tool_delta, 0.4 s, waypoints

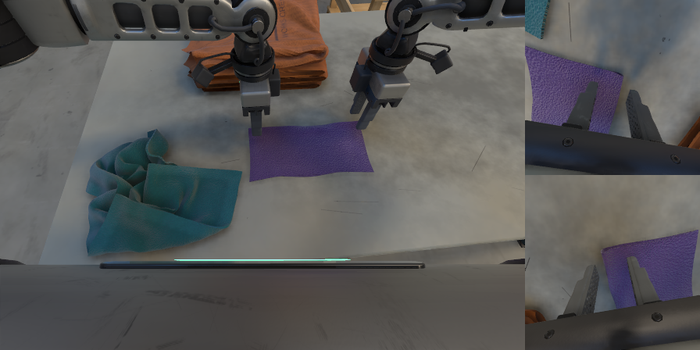R 211 371 334, 1 100 -6, 8 -6 -99, 36. L -14 370 316, 1 100 -6, -8 6 99, 36. Base. Head 0 63. Camera 1232, 0 89 46, 100 0 0

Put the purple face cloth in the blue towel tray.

R500499526501500500500 L500501527499500500500 B500500500
